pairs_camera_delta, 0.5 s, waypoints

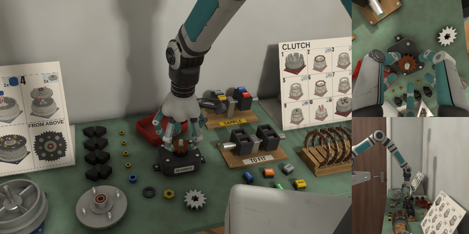R 10 56 829, -4 80 60, -91 21 -34, 75, tips 0 -47 147, 41 -14 146, 26 36 147, -26 36 147, -42 -13 146. Base. Camera 664, 4 -79 -61

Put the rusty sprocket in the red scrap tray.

position x=+4 y=+11 z=+17 rotation rx=+0.2 ry=+1.2 rz=+1.1 grip=-9 thumb thumb_x=+0 thumb_y=+4 thumb_z=-1 index index_x=-6 index_y=+2 index_z=-1 middle middle_x=-4 middle_y=-5 middle_z=-1 ring ring_x=+4 ring_y=-6 ring_z=-1 little little_x=+6 little_y=+2 little_z=-1 | base forward=+0 left=+0 turn_left=+0.0
